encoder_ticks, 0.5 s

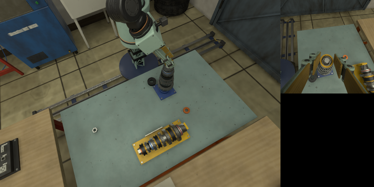R joints 24 27 122 49 45 46, 655 -76 1071, 18 50 -85, 94 -34 0, 48. Torso joints 153. Camera 1006 -376 1618, -42 14 -90, 45 89 -7
2316,2356,3438,2606,2557,2575,48,153

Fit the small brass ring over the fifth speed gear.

2315,2377,3450,2634,2533,2538,37,153
